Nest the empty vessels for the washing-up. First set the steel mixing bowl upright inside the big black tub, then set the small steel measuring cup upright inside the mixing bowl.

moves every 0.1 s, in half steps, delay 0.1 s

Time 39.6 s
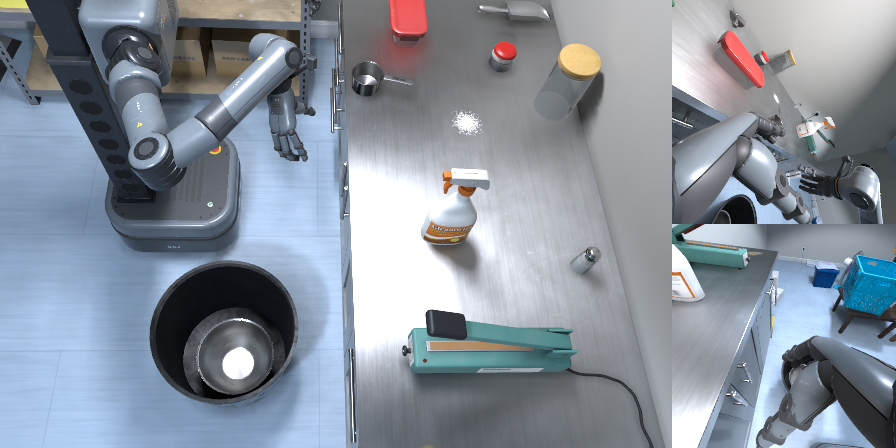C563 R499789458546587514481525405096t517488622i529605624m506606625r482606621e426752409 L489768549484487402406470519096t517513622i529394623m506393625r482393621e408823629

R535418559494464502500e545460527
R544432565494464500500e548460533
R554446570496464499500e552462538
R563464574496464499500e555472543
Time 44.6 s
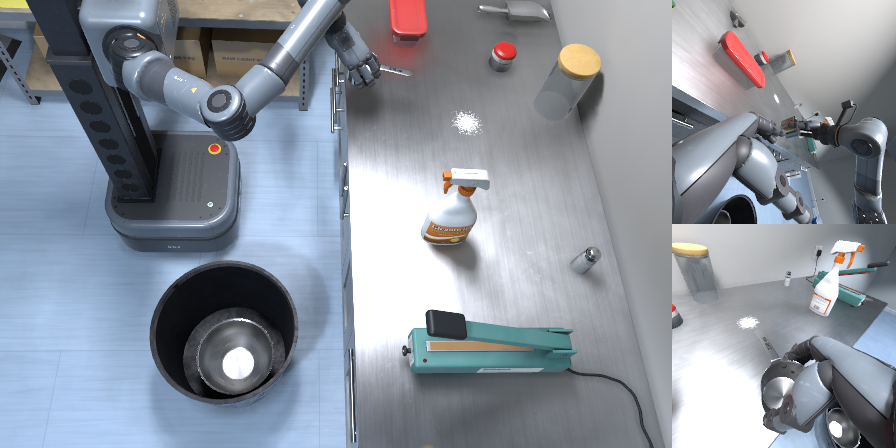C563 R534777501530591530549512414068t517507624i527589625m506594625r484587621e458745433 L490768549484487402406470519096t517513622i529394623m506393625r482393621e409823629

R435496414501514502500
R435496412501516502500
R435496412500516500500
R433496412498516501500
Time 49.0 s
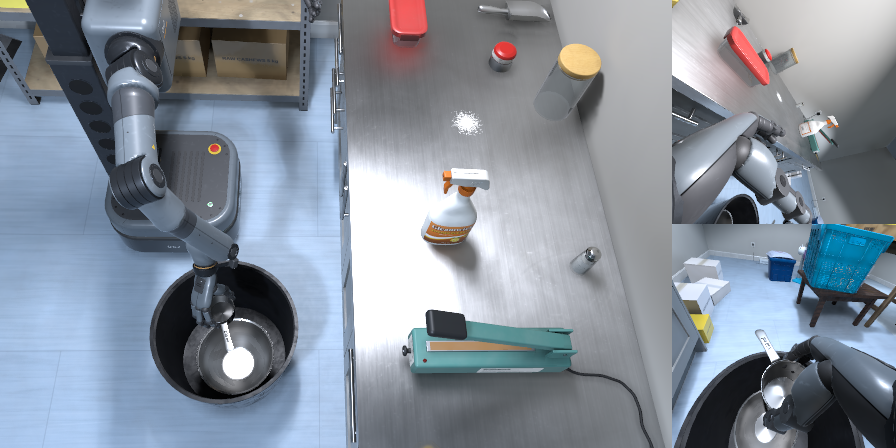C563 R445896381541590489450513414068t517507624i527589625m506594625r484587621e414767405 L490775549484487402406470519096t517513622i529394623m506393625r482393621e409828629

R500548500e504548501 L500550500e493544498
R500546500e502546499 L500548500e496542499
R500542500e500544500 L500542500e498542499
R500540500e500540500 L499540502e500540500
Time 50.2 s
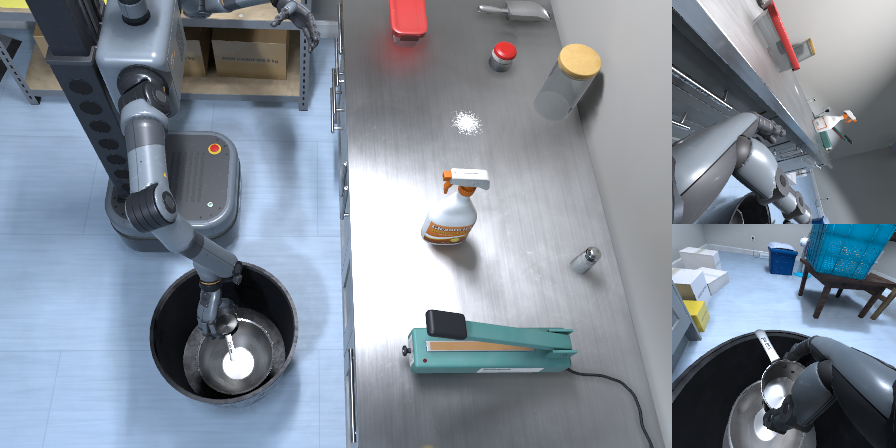C563 R445925381541590489450513414068t517507624i527589625m506594625r484587621e415795405 L490803549484487402406470519096t517513622i529394623m506393625r482393621e407855629

R500542500e500542500 L500542500e500542500
R500540500e500540500 L500540500e500540500
R498538501e498538501 L500538500e500540500
R500540500e500540500 L500540500e500540500
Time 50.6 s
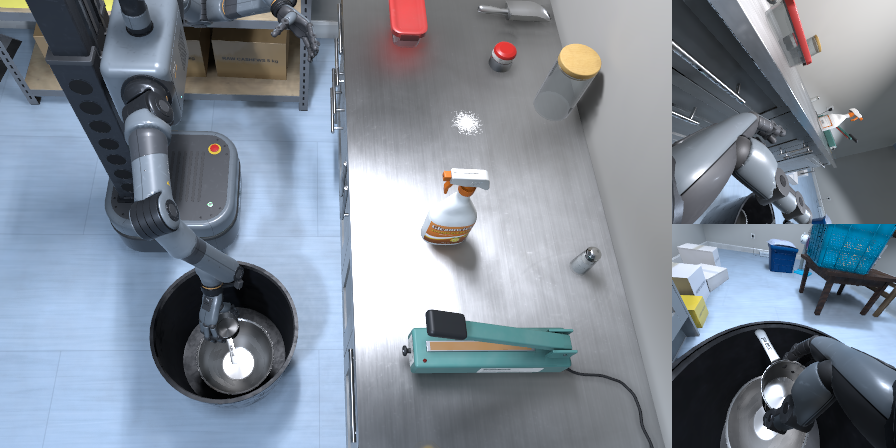C563 R445934381541590489450513414068t517507624i527589625m506594625r484587621e415804405 L490812549484487402406470519096t517513622i529394623m506393625r482393621e407865629

R500540500e500540500 L498540501e501540502
R500540500e500540500 L500540500e501540502
R500540500e500542500 L501540502e500542500
R500540500e500542500 L500542500e499542498
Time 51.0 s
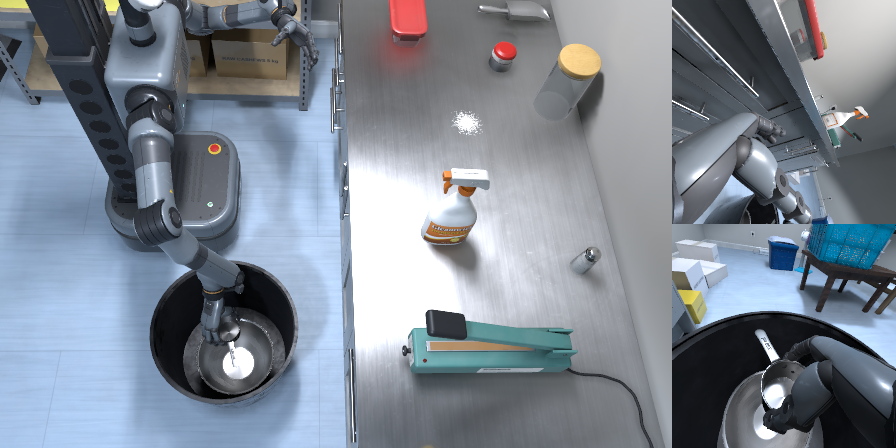C563 R445943381541590489450513414068t517507624i527589625m506594625r484587621e415813405 L490821549484487402406470519096t517513622i529394623m506393625r482393621e408873629

R500540500e500540500 L500542500e500540500
R500538500e500540500 L500540500e500540500
R500536500e498538501 L500538500e500540500
R500538500e500540500 L500538500e500540500
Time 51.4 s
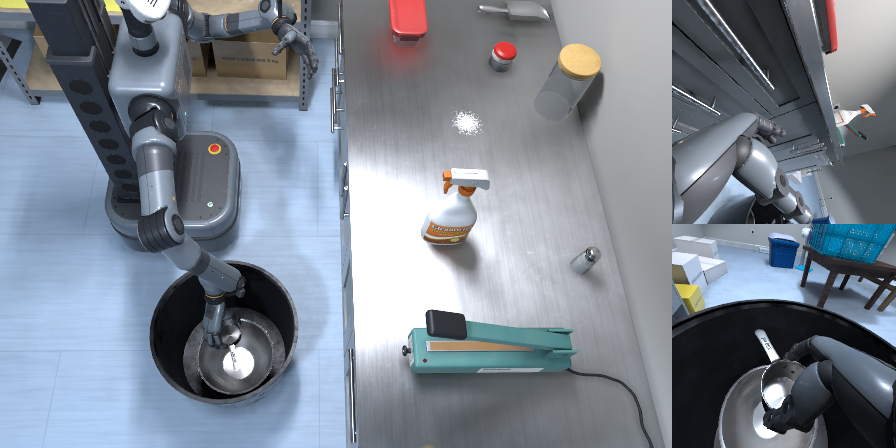C563 R445952381541590489450513414068t517507624i527589625m506594625r484587621e415822405 L490830549484487402406470519096t517513622i529394623m506393625r482393621e407883629

R498538501e500540500 L498538501e501540502
R500540500e500542500 L500540500e500542500
R500540500e500542500 L500540500e500540500
R500540500e500540500 L500540500e500540500
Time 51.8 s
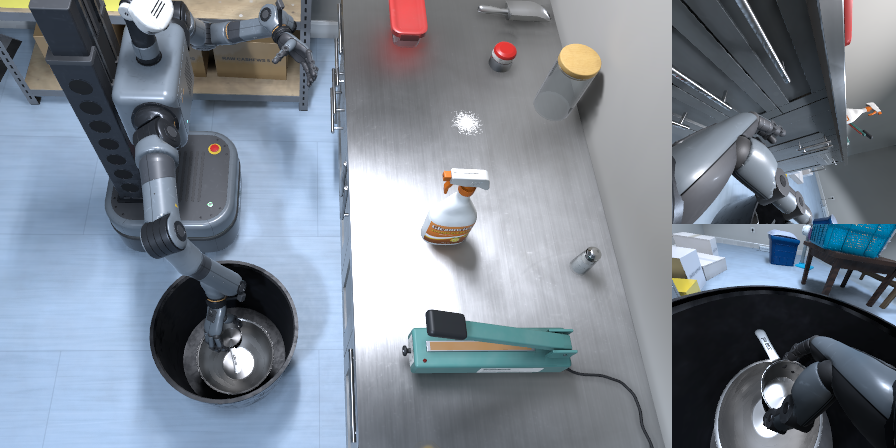C563 R445961381541590489450513414068t517507624i527589625m506594625r484587621e415831405 L490839549484487402406470519096t517513622i529394623m506393625r482393621e408892629

R500534500e498536501 L500536500e502538501
R500526500e496528499 L501528502e507536504
R500518500e496520499 L501518502e507526504
R500510500e498512501 L500510500e502514501
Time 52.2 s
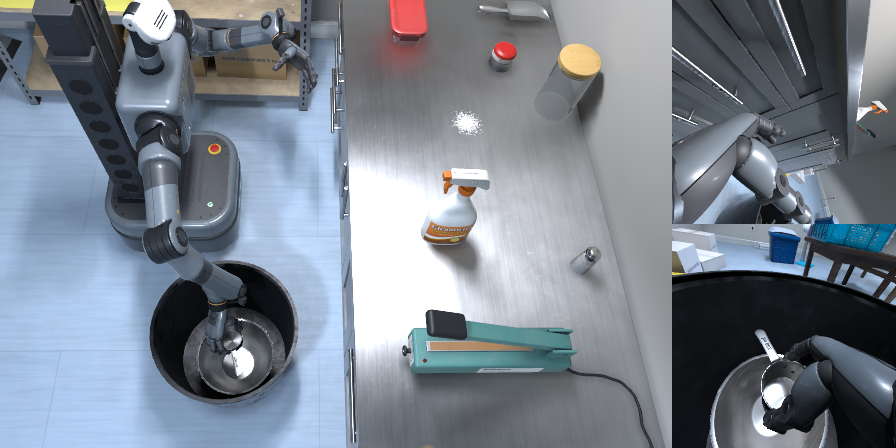C563 R445968381541590489450513414068t517507624i527589625m506594625r484587621e414839405 L490846549484487402406470519096t517513622i529394623m506393625r482393621e408900629

hold
R498502501
hold
hold
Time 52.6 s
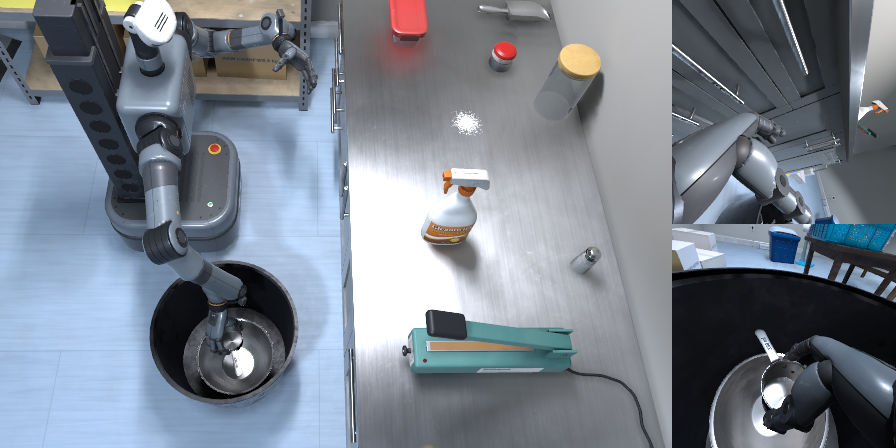C563 R445968381541590489450513414068t517507624i527589625m506594625r484587621e414840405 L490847549484487402406470519096t517513622i529394623m506393625r482393621e409902629

R500522500
R500548500500498500500
R502572499500496500500
R502588499500496500500
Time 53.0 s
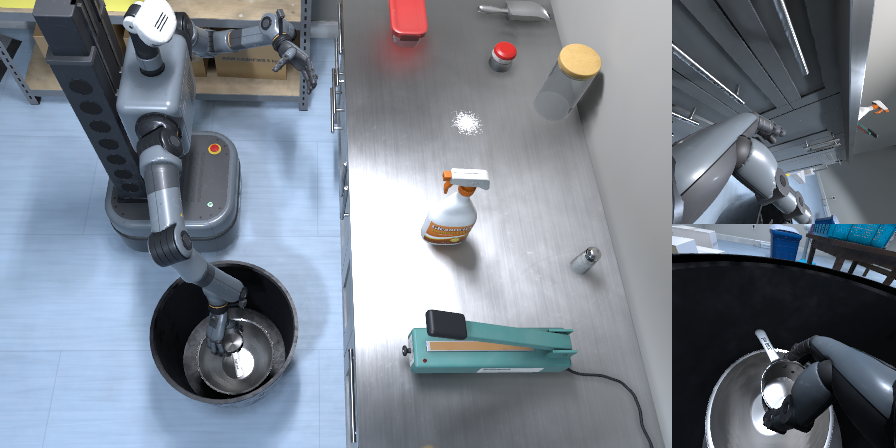C563 R445976381541590490451513414068t517507624i527589625m506594625r484587621e416844405 L490847549484487402406470519096t517513622i529394623m506393625r482393621e409902629

R501600502500496500500
R501606502500494500500
R500604500498494501500
R498598501498496501500
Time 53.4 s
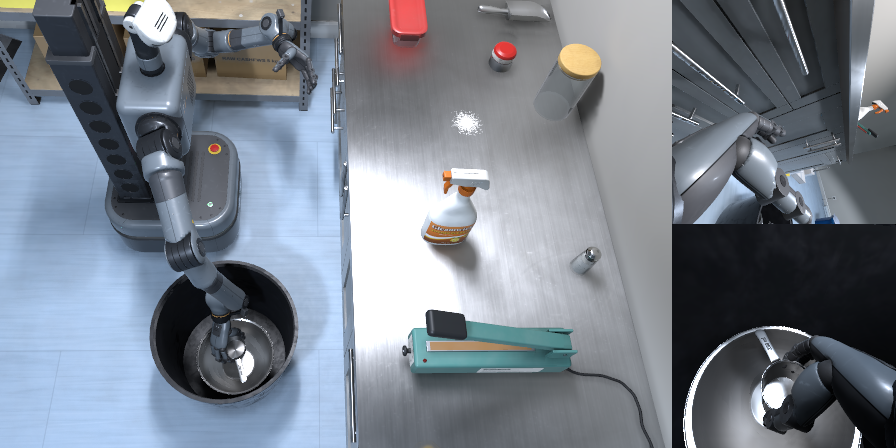C563 R446998381542590492455513412068t517507624i527589625m506594625r484587621e422864410 L490847549484487402406470519096t517513622i529394623m506393625r482393621e409902629

R498584501
R500564500500498500500
R500544500
R500530500t500528497i500484500
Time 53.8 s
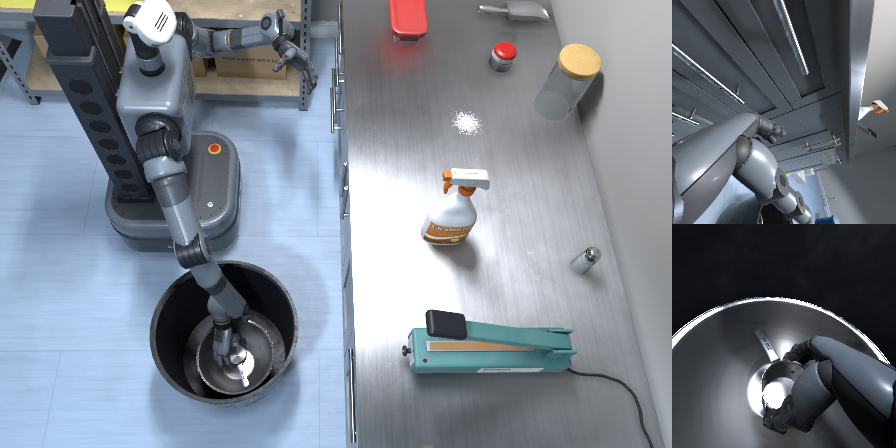C563 R446999381542590493457513411068t517507624i527589625m506594625r484587621e423884420 L490847549484487402406470519096t517513622i529394623m506393625r482393621e409902629

R498516501
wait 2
R501502502t500522498i500488500m500491500r500496500
Rt500507500i500496500m500497500r500499500
Rt500499500i500501500m500501500r500501500
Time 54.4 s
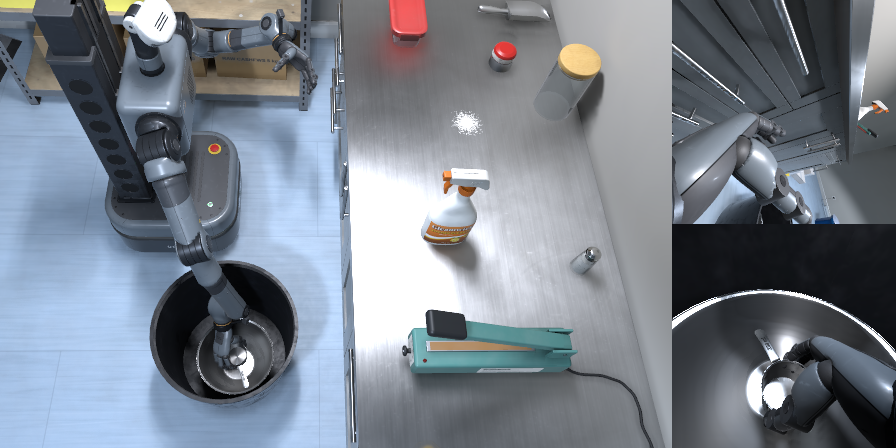C563 R446999381542590492457512411069t517507623i527589625m506594625r484588621e423888424 L490847549484487402406470519096t517513622i529394623m506393625r482393621e409902629

Rt500499500i500501500m500501500r500501500
R501502502t500498500i500502500m500502500r500502500
Rt500498500i500502500m500502500r500503500
Rt500493500i500505500m500505500r499508500
Rt500488500i501510500m500509500r499511500
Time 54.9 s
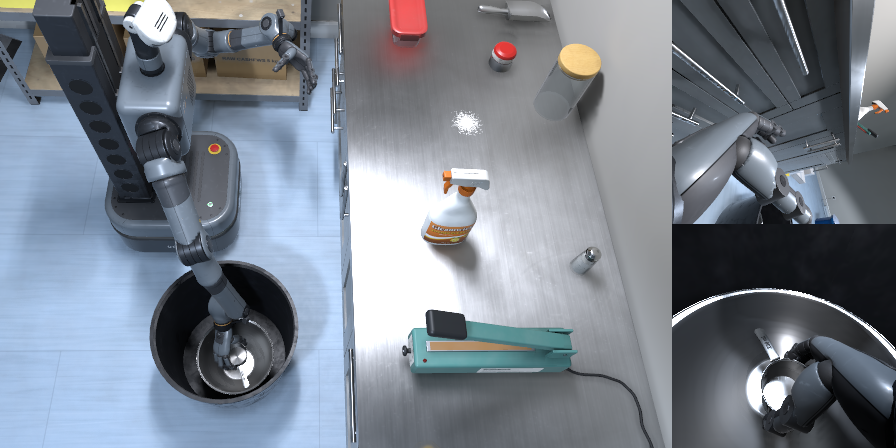C563 R446999381542590492457513411075t517504623i528593625m506597625r483591621e423889424 L490847549484487402406470519096t517513622i529394623m506393625r482393621e409902629

Ri501508500m500507500
Ri500503500m500503500
R499496498m500498500
R499478498m500496500
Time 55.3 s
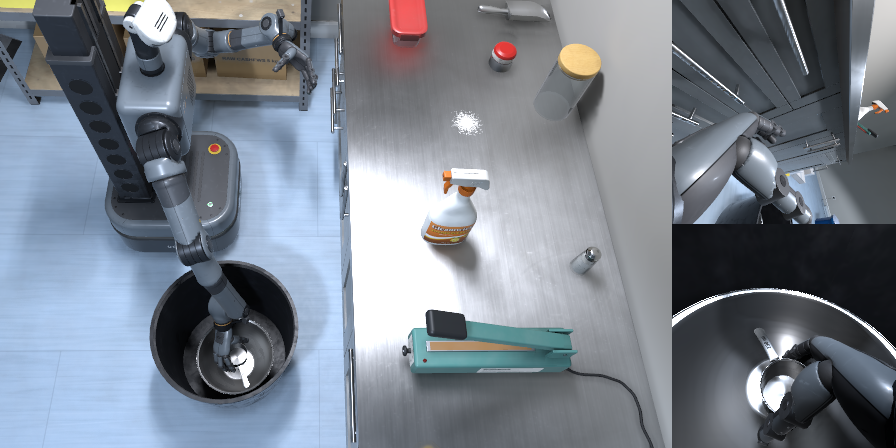C563 R446999381542590492457513411094t517492623i529601625m506605625r483601621e423889424 L490847549484487402406470519096t517513622i529394623m506393625r482393621e409902629

R502456499m500497500
R502438499e507434457 L498500501
R500430500t500498499i500503499m500502500r500503500e505426457
R498418501t500496499i500504499m500505500r500505500
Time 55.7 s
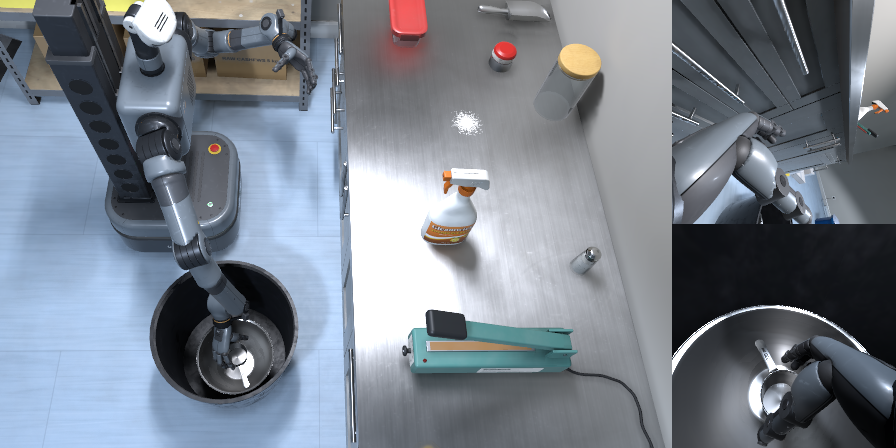C563 R446999381542590492457512411093t517492623i529601625m506601625r483601621e423879417 L489847549484487402406470519096t517513622i529394623m506393625r482393621e409902629

R498406501
R498396499
R498394499
R498392499
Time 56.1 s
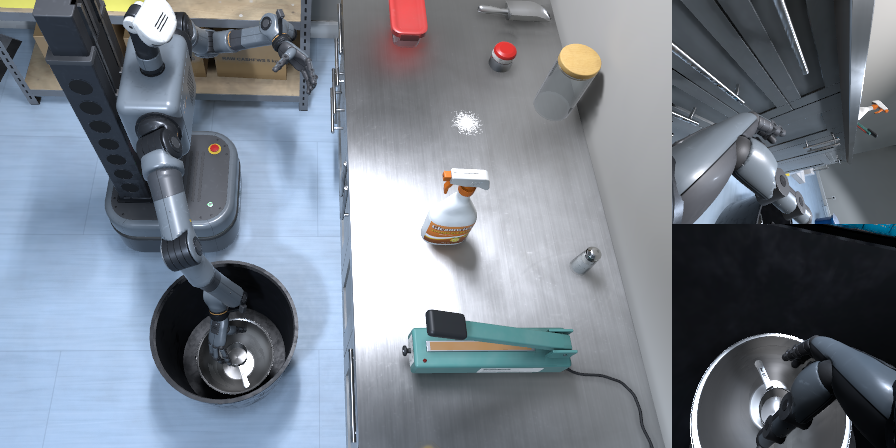C563 R445986381542591492456512411096t517488622i529605624m506606625r482606621e420859408 L489847549484487402406470519096t517513622i529394623m506393625r482393621e409902629

R496390499
R496390501
R498390501
R498390499
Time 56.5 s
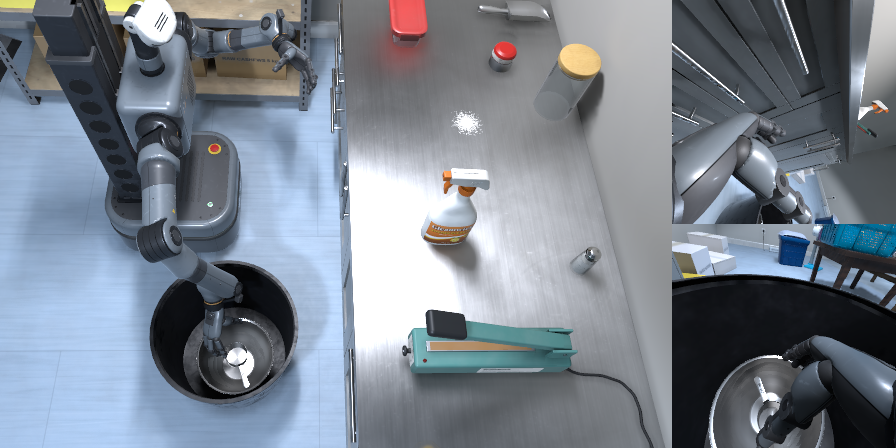C563 R444962381542590492456512411096t517488622i529605624m506606625r482606621e411837404 L489847549484487402406470519096t517513622i529394623m506393625r482393621e409902629

R498394499500500500500
R498400499
R498412499
R499434498e452454523
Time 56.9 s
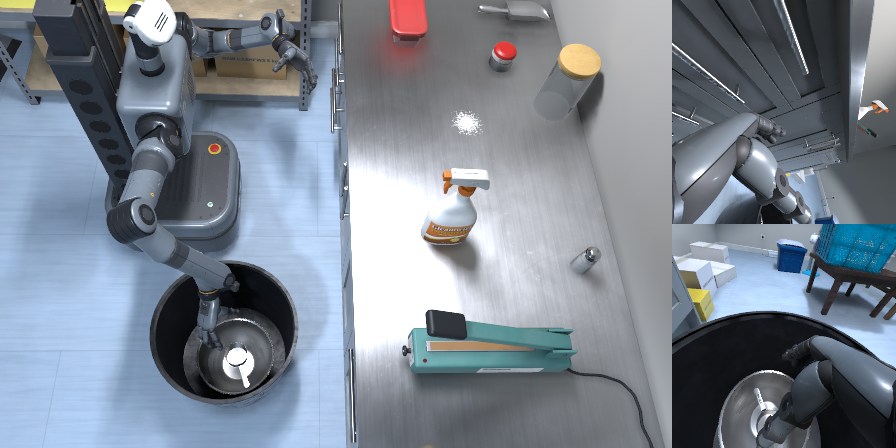C563 R443939381542590492456512411096t517488622i529605624m506606625r482606621e398817408 L489847549484487402406470519096t517513622i529394623m506393625r482393621e409902629

R500456500
R500478500
hold
hold
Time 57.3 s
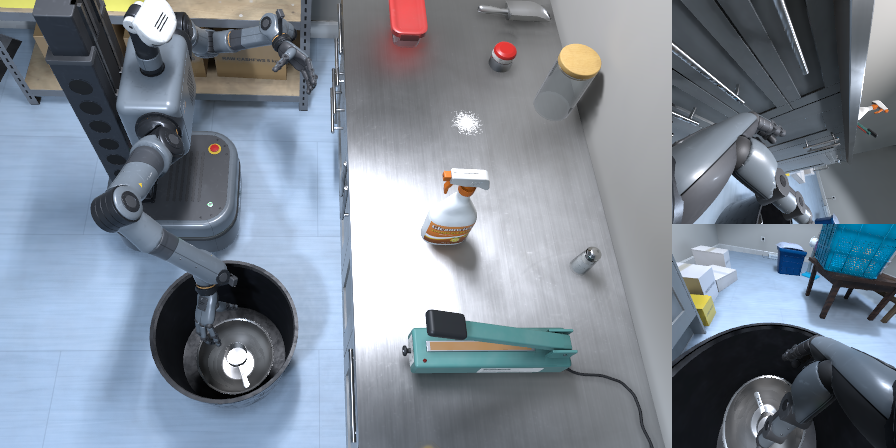C563 R443931381542590492456512411096t517488622i529605624m506606625r482606621e391810412 L489847549484487402406470519096t517513622i529394623m506393625r482393621e409902629

hold
hold
hold
hold
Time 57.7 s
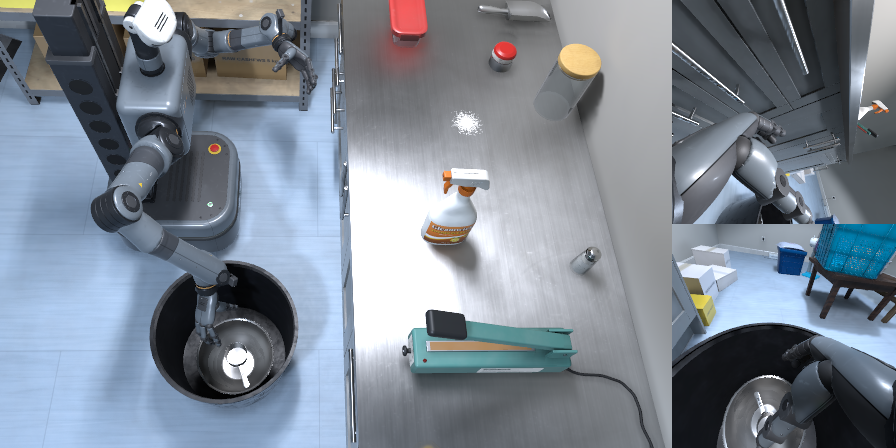C563 R443931381542590492456512411096t517488622i529605624m506606625r482606621e391810412 L489847549484487402406470519096t517513622i529394623m506393625r482393621e409902629

hold
hold
hold
hold
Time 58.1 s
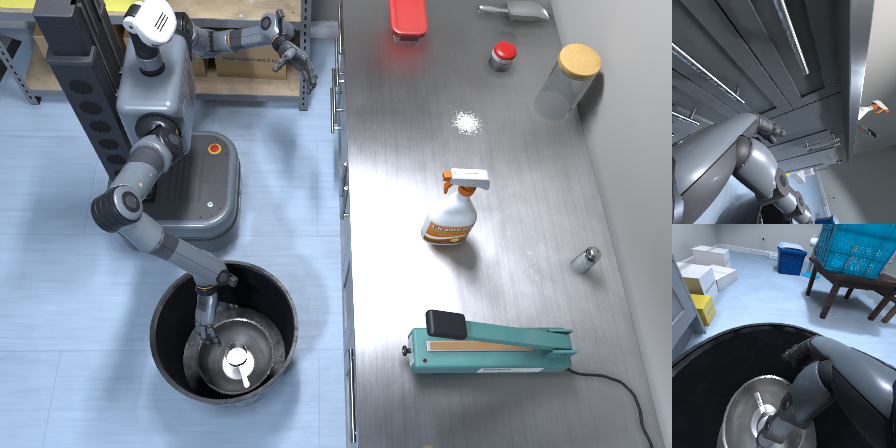C563 R443931381542590492456512411096t517488622i529605624m506606625r482606621e391810412 L489847549484487402406470519096t517513622i529394623m506393625r482393621e409902629

done
